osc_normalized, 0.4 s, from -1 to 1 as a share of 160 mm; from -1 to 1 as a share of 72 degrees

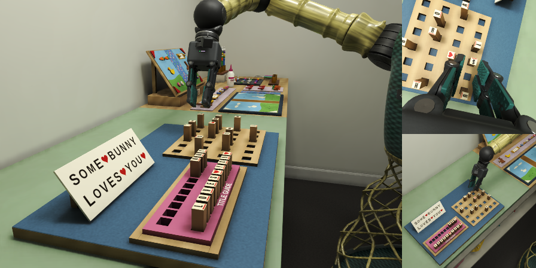R 740 -74 886, 18 39 -90, 90 -43 0, 26. Camera 866 703 1036, -16 -94 -30, -99 16 1

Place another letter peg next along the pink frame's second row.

[-0.039, -0.196, -0.097, 0.000, 0.000, 0.000, 0.53]
